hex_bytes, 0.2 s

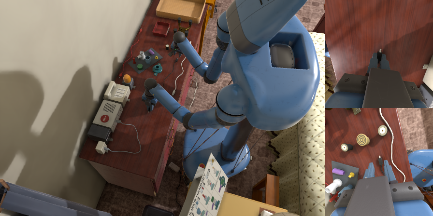R 72 1396 1232, -1 97 25, 89 12 -44, 30. L -118 1440 811, -8 98 -16, -91 0 42, 13. Base. Camera 1470, -2 87 49, 100 3 0

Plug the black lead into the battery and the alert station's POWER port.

7997F388078E7D57DDAF7800800800800800800FFF800800800
